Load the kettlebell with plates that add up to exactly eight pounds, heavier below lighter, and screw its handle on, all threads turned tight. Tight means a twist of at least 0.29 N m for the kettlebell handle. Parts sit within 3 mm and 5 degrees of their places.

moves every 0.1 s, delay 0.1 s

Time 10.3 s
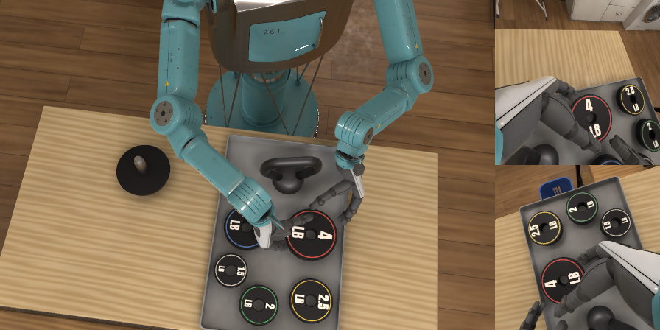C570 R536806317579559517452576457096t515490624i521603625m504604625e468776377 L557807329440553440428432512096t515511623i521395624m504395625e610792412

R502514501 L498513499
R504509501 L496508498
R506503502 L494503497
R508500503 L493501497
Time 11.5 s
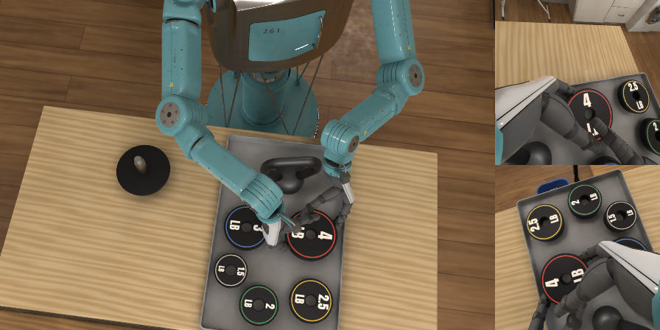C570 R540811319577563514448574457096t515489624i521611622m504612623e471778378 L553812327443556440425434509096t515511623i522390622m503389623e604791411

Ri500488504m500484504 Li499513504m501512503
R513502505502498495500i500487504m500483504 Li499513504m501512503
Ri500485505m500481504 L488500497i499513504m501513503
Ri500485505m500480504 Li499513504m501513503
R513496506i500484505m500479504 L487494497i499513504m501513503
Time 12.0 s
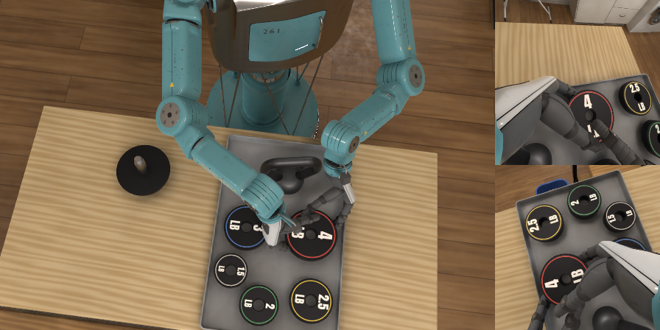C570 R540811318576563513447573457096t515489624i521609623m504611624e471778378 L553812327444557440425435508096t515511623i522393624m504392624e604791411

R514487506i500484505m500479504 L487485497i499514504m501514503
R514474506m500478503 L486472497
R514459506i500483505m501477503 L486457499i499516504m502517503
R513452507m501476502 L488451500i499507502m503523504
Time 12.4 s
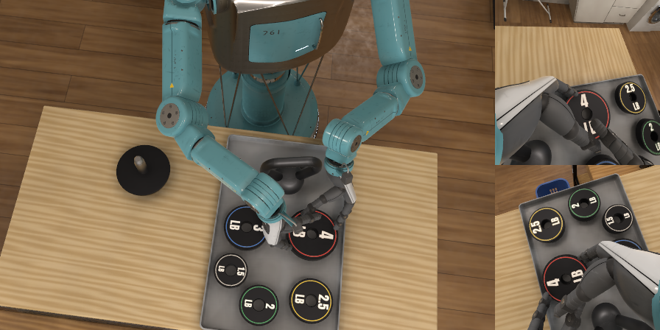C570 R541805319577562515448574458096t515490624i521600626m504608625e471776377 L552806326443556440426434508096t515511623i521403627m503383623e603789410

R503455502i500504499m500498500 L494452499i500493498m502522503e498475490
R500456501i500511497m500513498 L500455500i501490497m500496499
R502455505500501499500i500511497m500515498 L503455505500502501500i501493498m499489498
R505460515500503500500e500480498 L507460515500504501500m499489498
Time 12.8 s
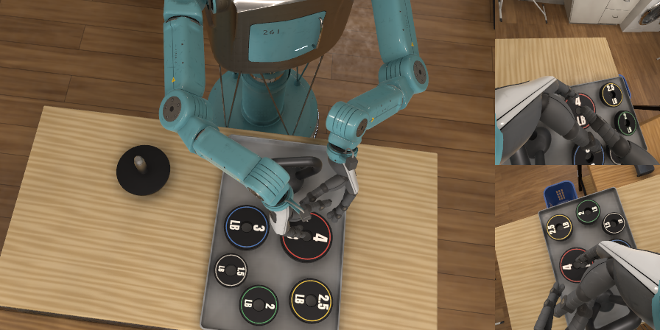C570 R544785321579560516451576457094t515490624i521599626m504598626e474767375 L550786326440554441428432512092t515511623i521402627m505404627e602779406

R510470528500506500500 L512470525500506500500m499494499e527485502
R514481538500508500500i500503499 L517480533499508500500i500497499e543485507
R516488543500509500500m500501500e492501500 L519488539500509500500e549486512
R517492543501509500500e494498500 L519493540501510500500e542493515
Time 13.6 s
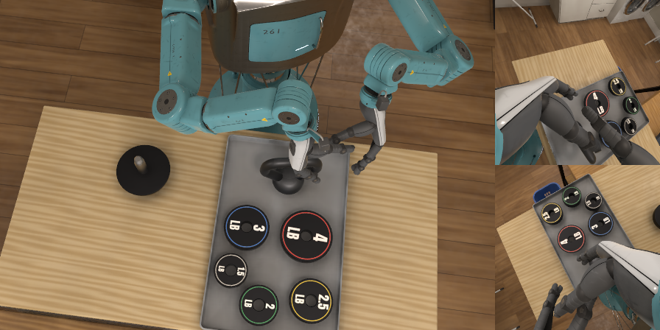C570 R554771348580560498443576469096t515490624i521602626m504604625e471761375 L561772353429553454432432527096t515511623i521397625m504396626e626772412

hold
L500501502500501500500
hold
R500500500 L500500500
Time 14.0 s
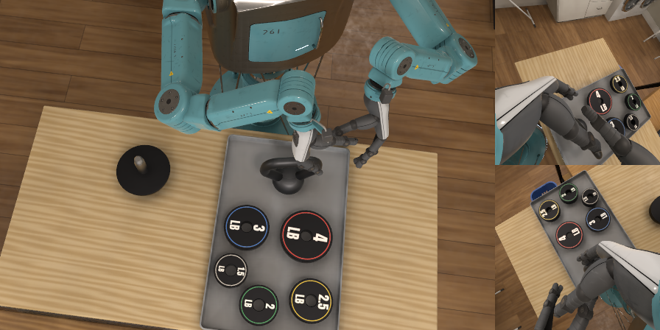C570 R555770351580560498443576470096t515490624i521602626m504604625e473760375 L562771356428553456433432528096t515511623i521397625m504396626e629772414

R498500499 L502500498
R485500489499498500500 L506500493501498500500
R470501477499495500500 L510501486501496500500
R462505467500493499500 L509505480500494500500
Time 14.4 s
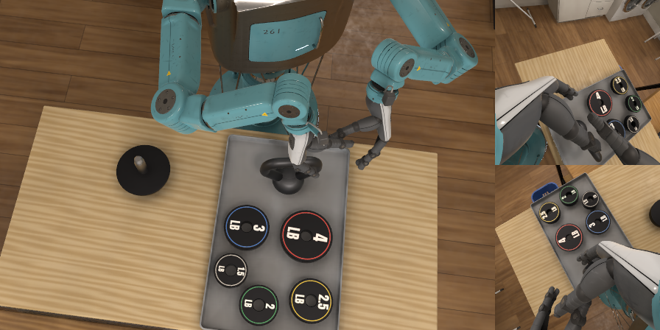C570 R551770348580560499443576468096t515490624i521602626m504604625e471760375 L564771354428553455432431527096t515511623i521397625m504396626e629772414

R463510462500493500500 L505510478500493500500
R472516464500494500500 L497516477500494500500
R482520468500495500500 L490521477500494500500
R487523470500495500500 L486524477500494500500
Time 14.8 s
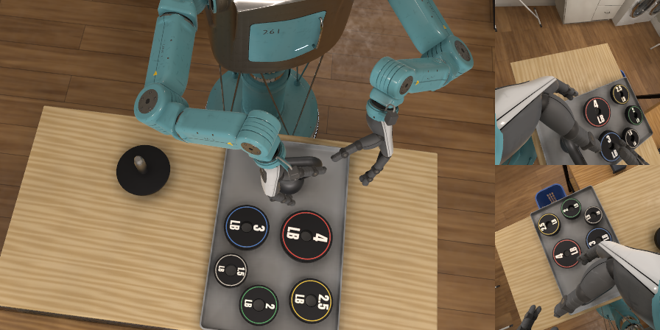C570 R538775334580559507447576463096t515490624i521602626m504604625e461763376 L565776344432553449430431521096t515511623i521397625m504396626e626773413

R488524470499495500500 L485524478500494500500
R488524471499495500500 L485524478499494499500
R489523472499495500500 L486523478499494500500
R491520476500496500500 L488519482500495500500
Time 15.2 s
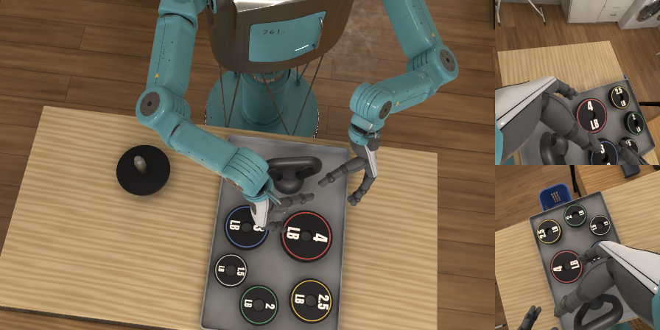C570 R533784323580559513450576459096t515490624i521602626m504604625e462765376 L560785336437554444429432515096t515511623i521397625m504396626e618776410

R493515482500497500500 L491515486500496500500
R496508490 L495508492e495499498
hold
R500500500499500501500
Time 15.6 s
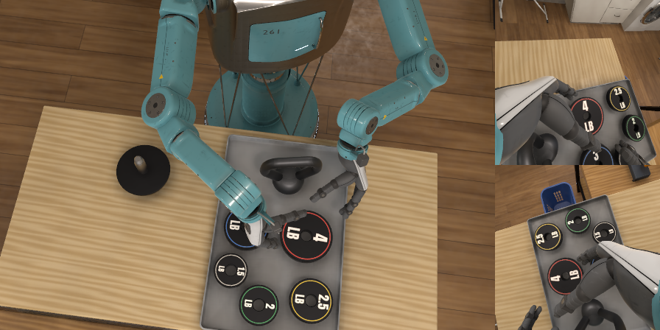C570 R530790315579559517452577457096t515490624i521602625m504604625e465766375 L556792329440554441428432511096t515511623i521397625m504396626e613777408

hold
hold
R504508501 L501508500
R508517502 L502517501
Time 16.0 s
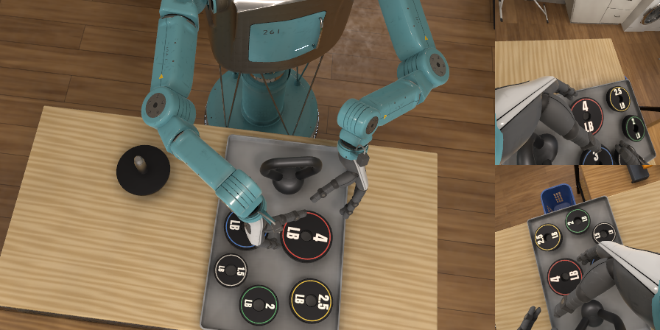C570 R530791315579560516452576456096t515490624i521602625m504604625e465766375 L556792329440553441428432511096t515511623i521397625m504396626e613777408

R510525503501500500500e501510501 L503524501
R510526503 L503526500
R508523502 L501523499
R506519502 L500520499
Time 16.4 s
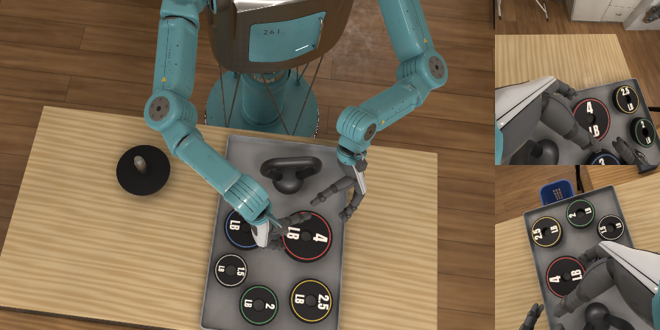C570 R535801316579560517452576457096t515490624i521602625m504604625e465770376 L557802330440554441428432511096t515511623i521397625m504396626e614782410

R503517501 L499517500
R502517501 L499517500
R502516501 L499516499
R502516502 L498515499
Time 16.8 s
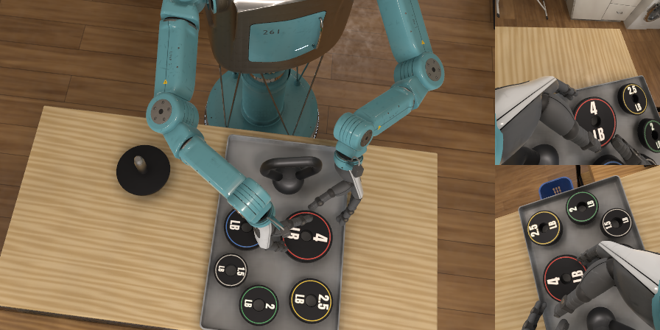C570 R536807317579559516452576457096t515490624i521602625m505601625e466774377 L557809329440554441428432511096t515511623i521397625m504396626e614786411

R505513502m499504500 L496509498
R508506503m499505500 L494503497
R512505505m499506500 L492501496e494496497
R515505506m499506500 L491500496
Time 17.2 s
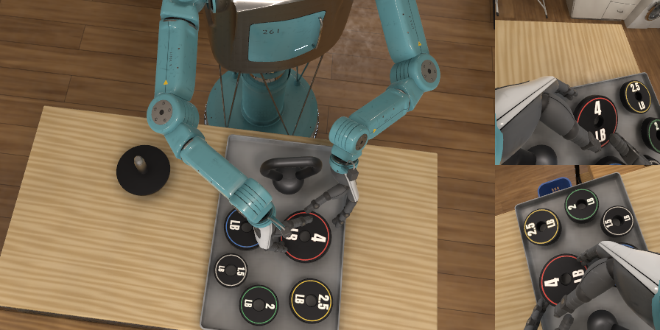C570 R536810317578561516450575457096t515490624i521602625m505601625e466775377 L555812329440554441428432512096t515511623i521397625m504396626e612788411

R516506507m498507501 L491500495
R516507507 L491500495
R515507507m498508501 L492500496
R515508507 L495500497
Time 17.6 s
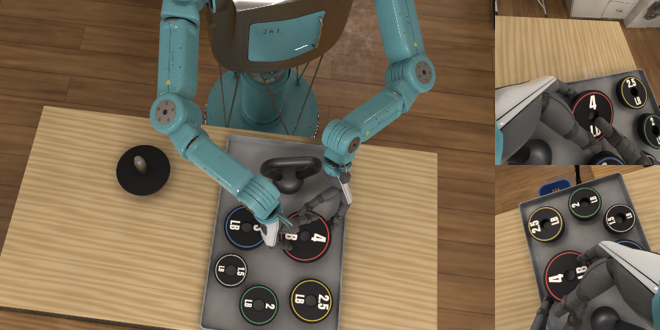C570 R539809318577562515449574456096t515490624i521602625m505603624e468775377 L551812327440554441428432511096t515511623i521396625m504396626e609787410

Rm497507502 L497500497
Rm497506502
R510511504m497506502
Li500502501
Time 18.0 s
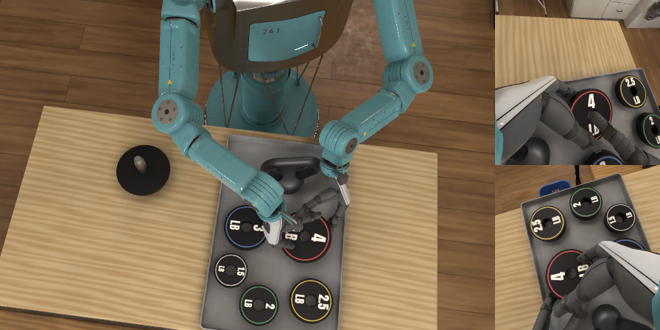C570 R541808319577563514448573456096t515490624i521602625m505604625e469774377 L550812326440554441428432511096t515511623i521394624m504396626e607786409

Li500503501
hold
Rm497506502
R509507504 L500496499i501505502
R508499504 L501487500
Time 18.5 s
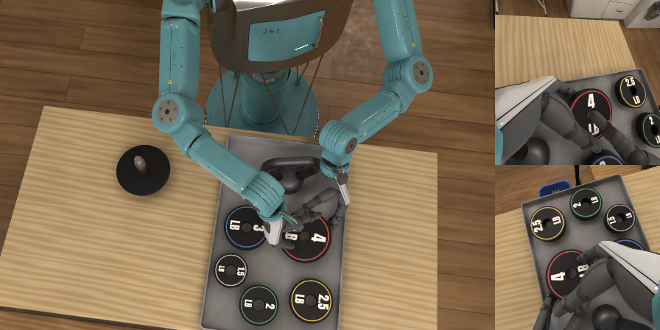C570 R541808319576563514448573455096t515490624i521602625m504605625e469774377 L550812326440554441428432511096t515511623i521394624m504396626e607786409

R499489500 L504478500i501506502
R484480494m498502500 L505471501499501500500
R472475489m500497499 L505472502m501502500
R470479489m502496499 L505480503i500497499
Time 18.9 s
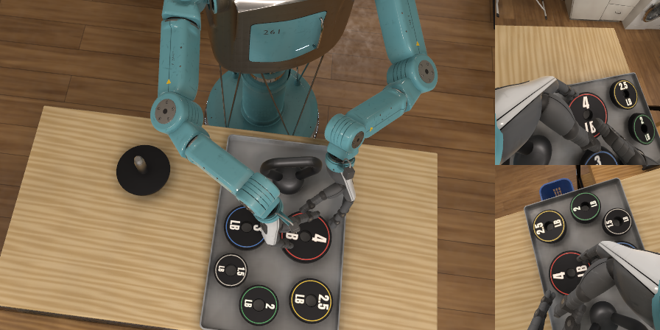C570 R537802317578561516450575457096t515490624i521602625m502610627e468772376 L552802327440553441428432512096t515511623i522401626m504395625e608783408

R479488491m502496499 L505488501i500495499e505492499
R490494495m502497499 Le504495500
R498498499
hold
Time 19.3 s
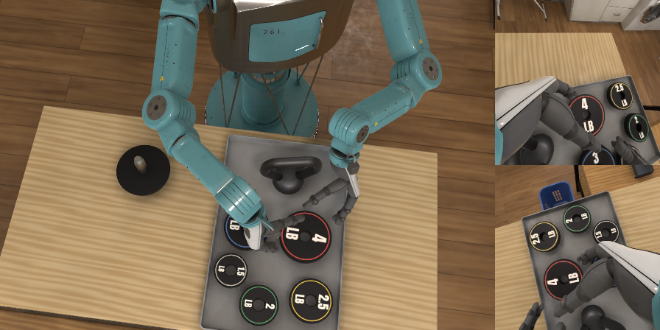C570 R530797314579559517451576457096t515490624i521602625m504605625e465769376 L553798327440553441428432512096t515511623i522397625m504396625e610780408

L500500500
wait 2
R503508500500498500500 L501508503500497500500
R506516500500496500500 L502515505500495500500
R506519501500496500500 L501519504500496500500
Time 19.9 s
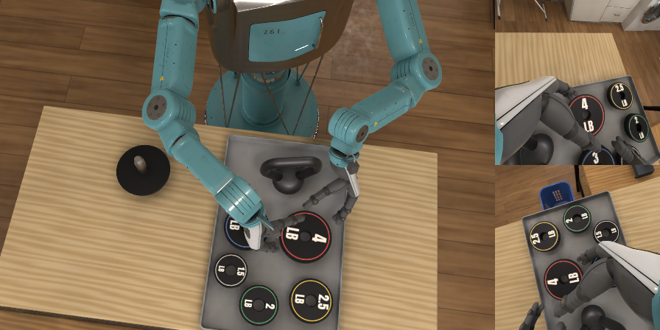C570 R530798315579559517452576457096t515490624i521602625m504604625e465769376 L553799328441553440428432511096t515511623i522396625m504396625e610781408

R504517501 L500518501500498500500
R503517501 L499517500
R502517501 L498516499
R502516501 L498516499
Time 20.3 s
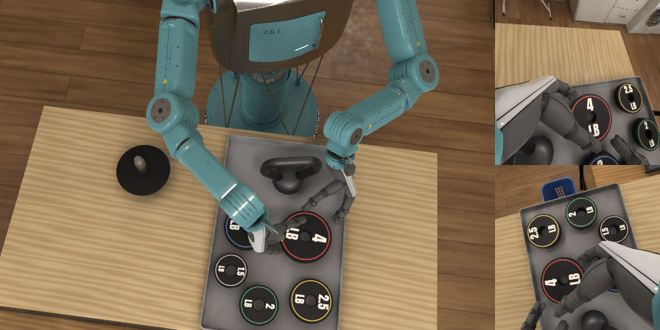C570 R532806315578559520454576455096t515490624i521602625m504604625e466773376 L553806329443553438427432508096t515511623i522396625m504396625e610785409

R502514501 L498515499
R504508502e499501500 L496509499
R506504503 L494503498
R507500503 L492500496
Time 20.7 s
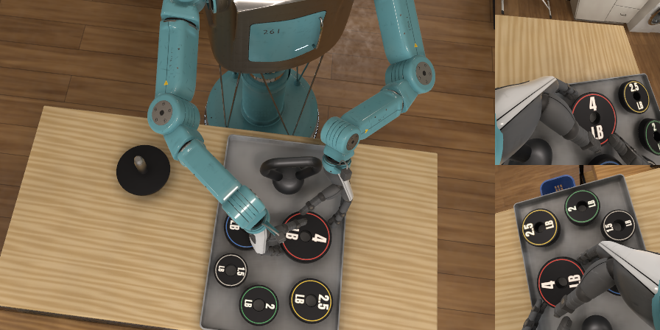C570 R534811316578559520454576455096t515490624i521602625m504604625e466775377 L552812328443553438427432508096t515511623i522396625m504396625e608788410

R510500504i500502499 L491500496e493495496
R512500506500499500500 L490500495
R514501507 L488500494
R515502507i500497501m500497501 L487500494m500505501
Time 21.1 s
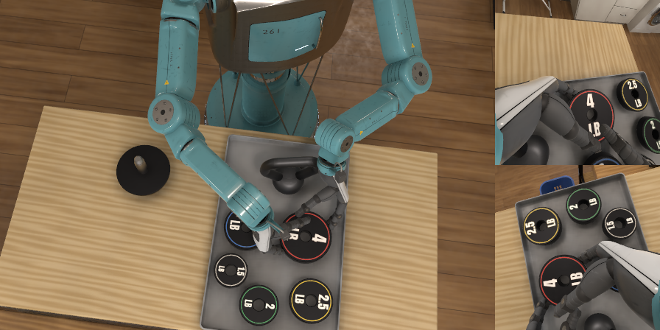C570 R535811317577561519452575455096t515490624i521607624m504607624e467775377 L550812327444554437426433507096t515511623i521393624m504392624e606786409

R516502507m500495502 L487501495i500506502m500508502
Ri500493503m499493503 L488501495i500508503m500510503
Ri500491503m499491503 Li500510504m500512504
R513503505i500489504m500489503 Li500512504m500514504
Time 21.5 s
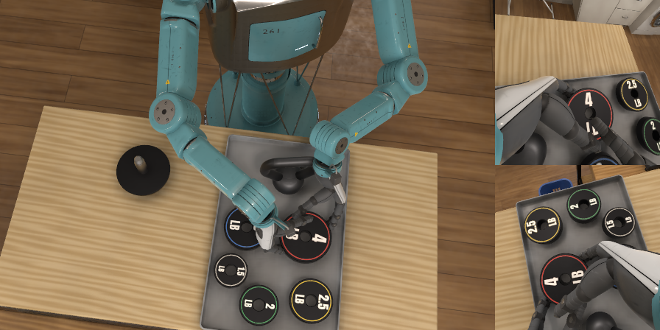C570 R536811317576563517450573454096t515489624i521611622m504611624e467775377 L548812326446556437425434505096t515511623i521389622m504387623e603785408

Ri500487504m500487503 Li500513504m501516504
Ri500486505m500485503 Li500513504m501517504
Ri501484505m500484503 Li500513504m501517504
Ri501483505m500483503 Lm501517504
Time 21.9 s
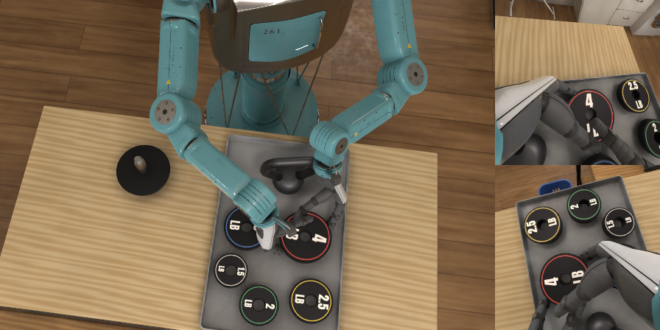C570 R536811317575563517449573454096t515489624i521611622m504611624e468775377 L549812326447557437424435504096t515511623i521393624m504391624e603785407

R513500505i500482505m500483503 L487497496i500512504m501517503
R514495506i500482505m500482503 L486492496m501517503
R514489506i500482505m500482503 L486488496i500512503m501518502
R514485507i500481505m500481503 L486484497i500514504m501519502
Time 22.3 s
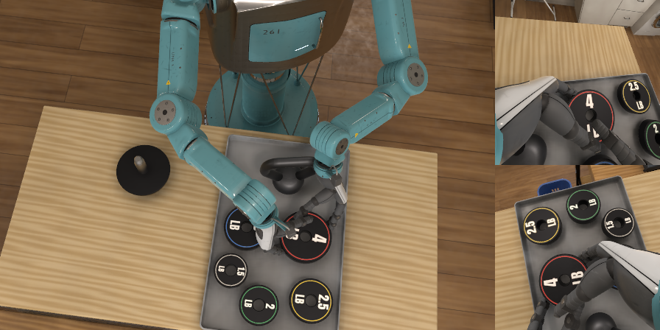C570 R536811317575564518449573455096t515490624i521609623m504609624e468774377 L549812326448558437424435503096t515511623i521393624m504391625e603785407

R514482507i500479506m500479503 L486481498m501522502
R514482508i501478506m500478503 L486480499i500517505m502524502
R514485507i501476506m501477503 L486483498i500518505m502525502
R515490507i501476506m501476502 Li500519505m502526502
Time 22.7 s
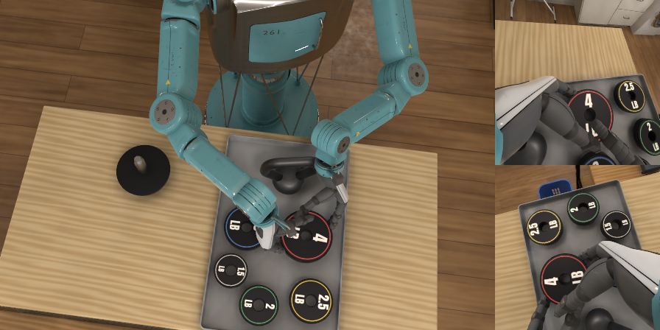C570 R536806317575563518449573455096t515490624i521609623m503609625e468772376 L549808325447557438425434503096t515511623i521392623m503389624e603783407

Ri501476506m501476502 L486491498m502527501
Ri500475506m501476502 Li500520505m502528501
Rm501476502 Lm502529501
Ri500476505m500476501 L484492498496504505500i501521505m503529501
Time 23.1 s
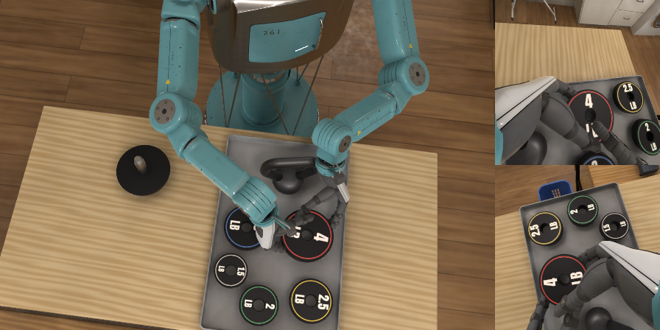C570 R536805317575564518449573455096t515490624i521606624m504607625e468771376 L550807325447558437424435503096t515511623i521393624m503391624e603782406

Lm503530501
R518495509 L482492497i501522505m502531501
R520495510i500477505m501477500 L481492497i500522505m502531501
R522495511i500476505 L479492497i500523505m502532500
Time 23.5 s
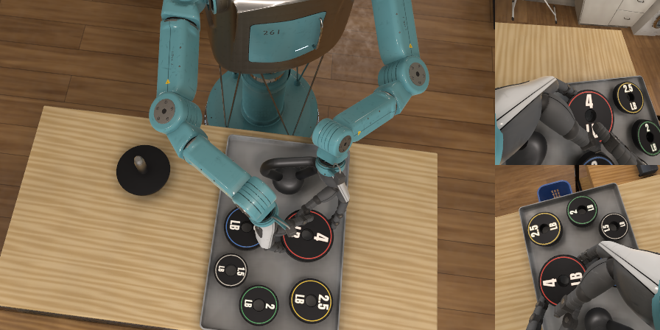C570 R536805316575564517448573455096t515490624i521605624m504605625e468771376 L550807325448558437425434503096t515511623i522393624m504391624e602782406

R522495511m501476500 L479492497m502533500
L479492497i499524505
Ri500474505 Lm501534500
Ri500473505m501474500 Li499525505m501535500
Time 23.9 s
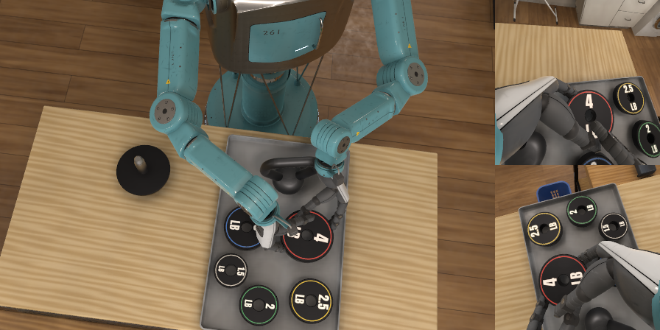C570 R536805317574565517447572455096t515490624i521606624m504607625e468771376 L549807325449558437424435502096t515511623i522393624m505391624e602782406

Lm501536500
Rm501473500 Li499526505m501536500
R521489511i500472505 L479486497m501537500
R522479511i500471505 L479475498
R522465511m501472500 L479462498i499526505e495484495
R522455511 L479452498i499527505e494477493
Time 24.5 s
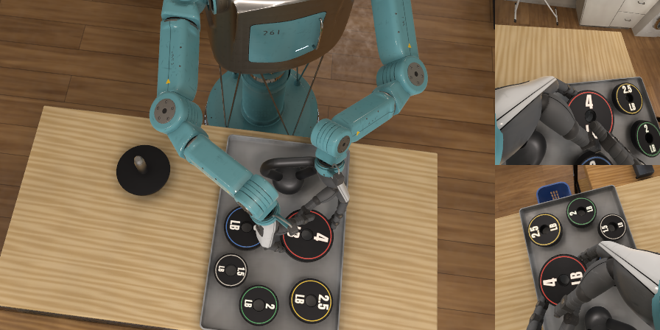C570 R536803316574565516447572455096t515490624i521606624m504607625e468770376 L549804325449559437424435502096t515511623i521394624m504392624e601780406

R523449513501496492500i499470505m500471500 L480446499495506506500i500527505e494475494
R525447517 L482444503495507506500m502537499e497476495
R529452527502499492500i499469505 L488449512495510506500i500526505
R536463541502502492500m501470500 L495460525495513507500
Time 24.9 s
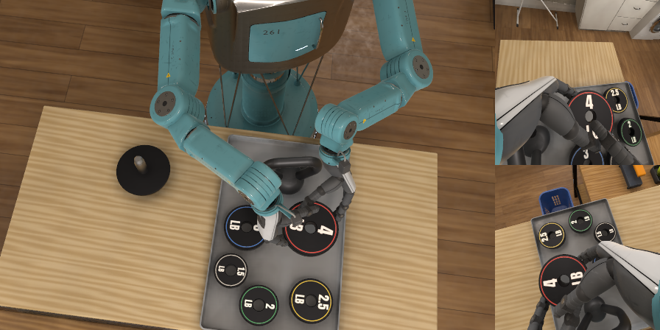C570 R536785317574565515446572456096t515490624i521606624m504607625e470761375 L550786326449559437424436502096t515511623i521395624m504393625e601770403

R541474551501505492500i500468505 L501473534496516507500
R544481556501506492500e502506500 L503481539496518507500e538506512
R543486557502506491500i500467505m501469500 L503486540496518507500e541503515
R543489556502505491500 L502488540496517507500e536504516
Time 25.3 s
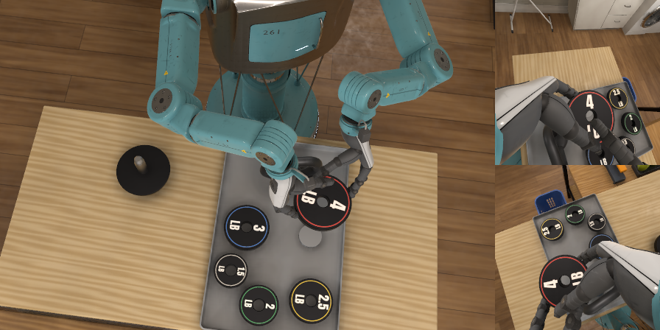C570 R542775329575565506441571461096t515489624i521606624m504607625e469759375 L556776337443559443424435510096t515511623i522396625m504394625e615769407

R540490549501504491500m501468500 L498490535497516507500
R535491539501502491500i499466505 L493491527497515507500
R529493528501499491500m501467500 L487493516497512507500
R524494517501497491500 L481495507
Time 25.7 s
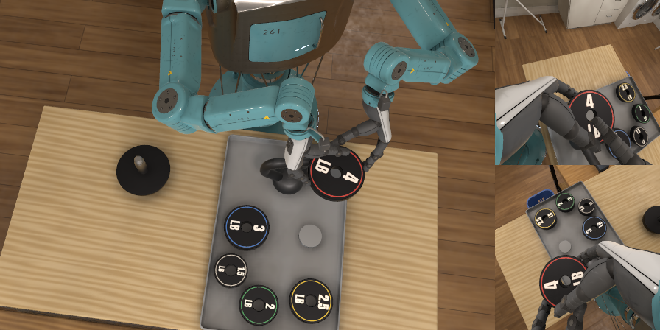C570 R551772348575565495436571470096t515489624i522606624m504607625e472759375 L566773354435558452427435521096t515511623i521396625m504394625e628769413

Rm500466500
Li499526505
hold
Rm501465499 B500500499
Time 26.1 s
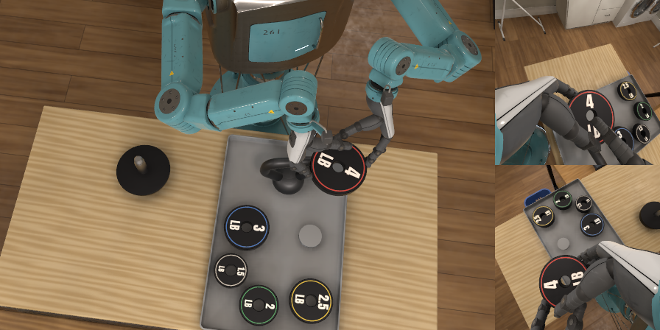C570 R552772350575566494436571471096t515490624i521606624m504607625e473759375 L567773356434559453427436522096t515511623i521396625m504394625e630770414

B499499493
Rm501464499 B498497480
Ri499466505 B497494466
B495492453
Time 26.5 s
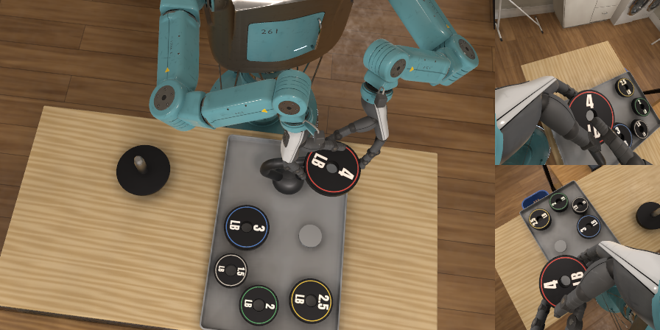C570 R546772349575566491434571474096t515489624i521606624m504606625e469759377 L561773355432559456428436525096t515511623i521396625m504394625e627770412

Ri499466505 B494491442
B493490434
Ri499466505 B493490430
Ri499466505 B492489428
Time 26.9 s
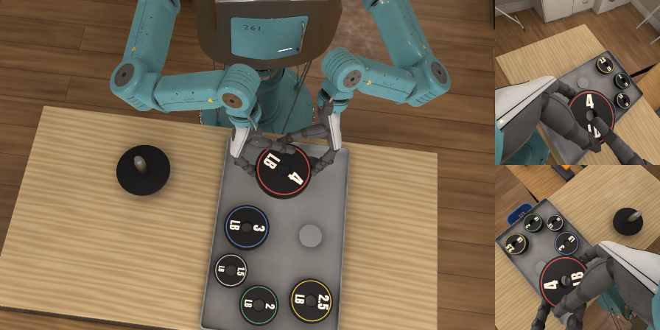C570 R516772350572566478431571486096t515489624i521605624m504606625e448759389 L532773352426559469433435537096t515511623i521396625m504394625e609770397

Ri499465504 Li500527504 B492489428
Rm500465499 B493490432
B494491439
B495492448
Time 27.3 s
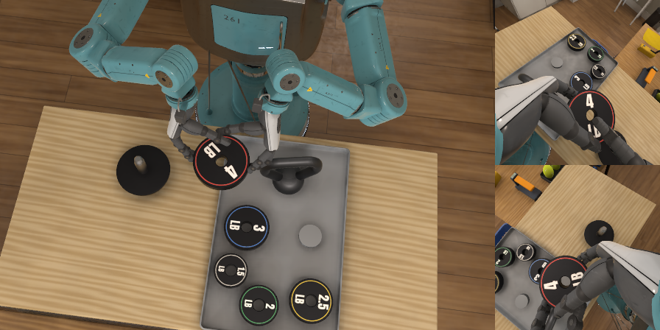C570 R482772357566566463429571501096t515489624i522605625m504606625e424759411 L499773357421559486443436550096t515511623i521395624m504394625e584770384

B496494459
B497496472
Li500528505 B499498487
R524496496 Li500529505
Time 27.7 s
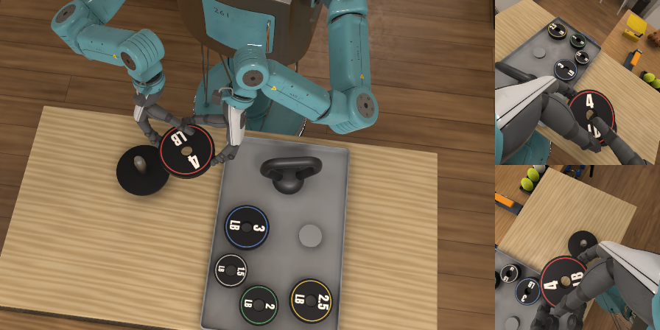C570 R466772364561566456430571508096t515489624i521605625m504606625e412759426 L483773361420559494448436556096t515511623i521395624m504394625e567770379

Ri499465504
hold
hold
hold
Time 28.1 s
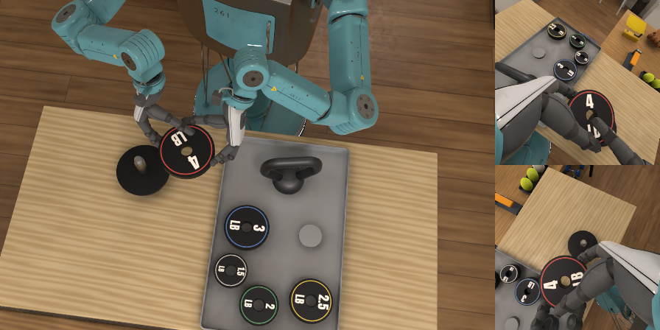C570 R466772364561566456430571509096t515489624i521605625m504605625e412759426 L483773361420559494449436557096t515511623i521395624m504394625e567770378

Li499530505
Ri499466504
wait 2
R512499497m501466500 L471499513
R501503498 L460503514i500530504
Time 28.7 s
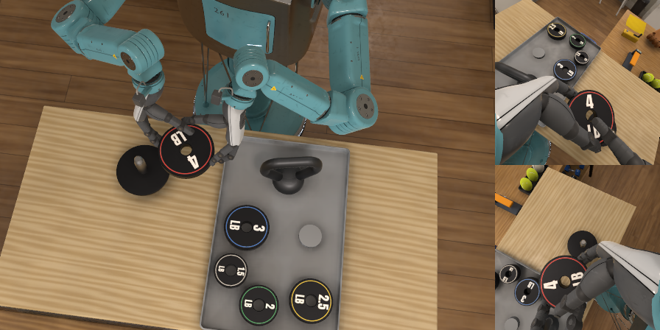C570 R466772364561566456430571509096t515489624i521605624m504605625e412759426 L482773361420559494449436557096t515511623i521396625m504394625e566770378

R488507499 L447507516i500529504
R481508499 L439509516
R477510500 L436510517
R477511500 L436510518
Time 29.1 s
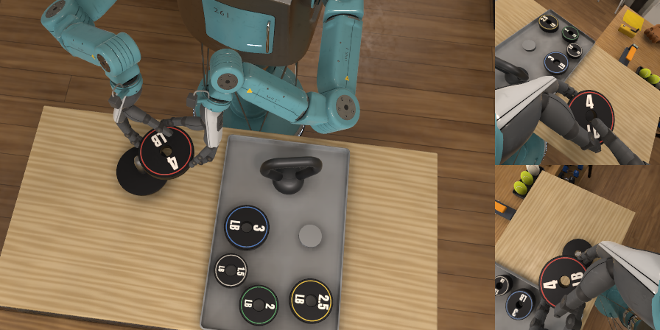C570 R452777365561566456430571509096t515489624i521605624m504606625e404763432 L468778362420559494449436557096t515511623i521395625m504394625e556771379

R482512500 L441511518
R489511498 L448510517
R501511497 L460511516
R511512495 L469511515
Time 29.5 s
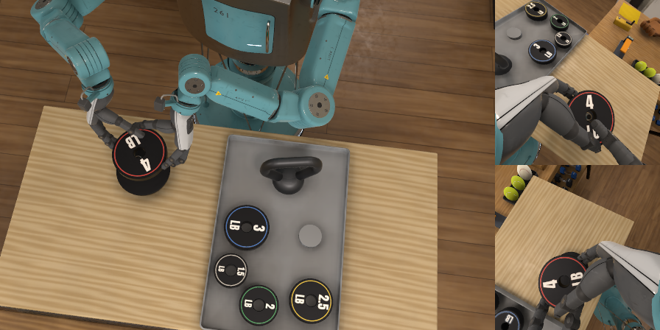C570 R438783367561565456431571509096t515489624i521605624m504605625e395768441 L454784363420559494449436557096t515511623i521396625m504394625e543772382

R518513495 L476512514i499529504e495511504
R520513494 L479512515
R522514494i500467504m501466499 L481512515
R522514495 L481512515
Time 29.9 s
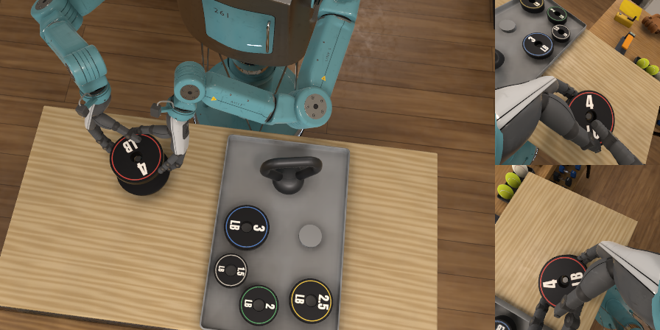C570 R435791367561566456430571509096t515489624i521605625m504605625e393772444 L451792363420559494449436557096t515511623i521396625m504394625e542775383

R522516495 L481514514
R522518494 L480517515
R522520494i500468504 L481518514
R522520494e503514503 L481518515
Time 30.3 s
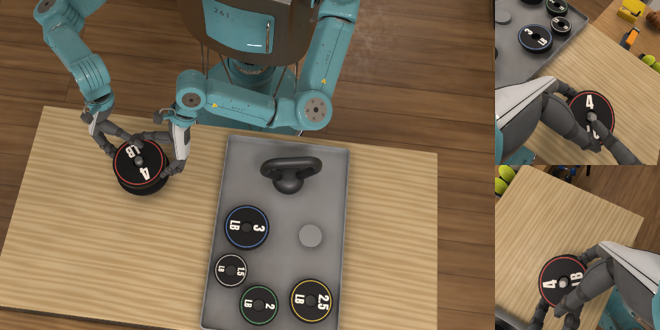C570 R435800367561566456430571509096t515489624i521604625m504605625e393776446 L451801363420559494449436557096t515511623i521396625m504394625e543780384

R523519494e503513503 L481516514
R522515495 L481513514i499529505
R521507495 L482505514m502535499
R518499496i499469505 L485499513
